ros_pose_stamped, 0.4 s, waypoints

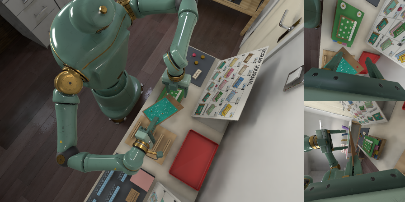R 519 -178 192, -2 98 -21, 39 -19 -90, 2. L 542 -21 215, 24 -12 -96, 96 14 23, 70. Base. Camera 577 -313 920, -16 27 -95, 87 50 0
right_pose: {position: {x: 0.5192, y: -0.1778, z: 0.1920}, orientation: {x: -0.762, y: -0.160, z: -0.116, w: 0.616}}
right_gripper: {position: 0.0017}
left_pose: {position: {x: 0.5419, y: -0.0212, z: 0.2148}, orientation: {x: 0.656, y: 0.742, z: 0.036, w: 0.133}}
left_gripper: {position: 0.0700}
base: {forward: 0.0000, left: 0.0000, turn_left: 0.000}

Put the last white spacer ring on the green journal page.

right_pose: {position: {x: 0.5196, y: -0.1781, z: 0.1925}, orientation: {x: -0.762, y: -0.161, z: -0.116, w: 0.617}}
right_gripper: {position: 0.0000}
left_pose: {position: {x: 0.4967, y: -0.1260, z: 0.2184}, orientation: {x: 0.625, y: 0.753, z: 0.051, w: 0.200}}
left_gripper: {position: 0.0730}
base: {forward: 0.0002, left: -0.0001, turn_left: 0.000}
